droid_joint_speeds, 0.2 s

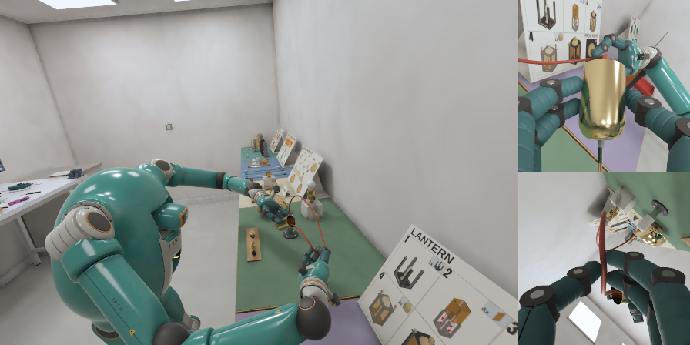R joints 46 35 -2 68 -68 73 -28, 603 -174 203, 29 95 -10, -70 14 -70, 2, tips 0 -10 147, 12 9 148, -12 9 148. L joints 60 49 -50 105 -94 18 -78, 532 -37 235, 39 -90 -18, -75 -43 50, 37, tips 0 28 145, 12 -27 147, -12 -27 147. Torso joints 474. Base. Camera 453 -738 643, 1 95 -30, 99 -5 -10

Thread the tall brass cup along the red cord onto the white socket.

[0.00, 0.00, 0.00, -0.01, 0.00, 0.01, -0.01, 1.00, 0.000, 0.000, 0.000, 0.000, 0.000, 0.000, 0.000, 0.000, 0.000, 0.47, -0.08, -0.08, -0.34, 0.49, 0.67, -0.13, 0.83, 0.000, 0.000, 0.000, 0.000, 0.000, 0.000, 0.000, 0.000, 0.000, 0.000, 0.000, 0.000, 0.00]
